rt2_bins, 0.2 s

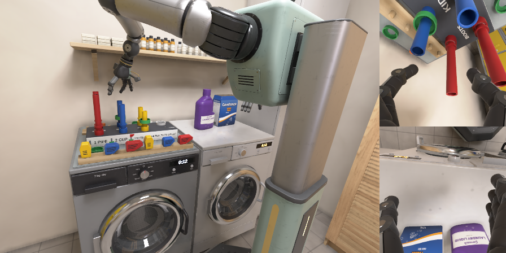R 325 -351 211, 0 0 -100, 0 100 0, 126, tips 0 -75 145, 23 74 147, 0 74 147, -23 74 147. L 682 352 278, 34 25 -90, -61 79 -1, 70, tips 0 45 145, 23 -103 129, 0 -43 147, -23 -102 129. Base. Camera -304 613 409, 75 -58 -30, -59 -80 6

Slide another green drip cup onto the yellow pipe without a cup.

0 128 128 128 128 128 128 0 128 128 128 128 128 128 128 128 128 128 128 128 104 153 135 122 139 88 112 128 128 128 128 128 128 128 128 128 128 128 128 128 128 128
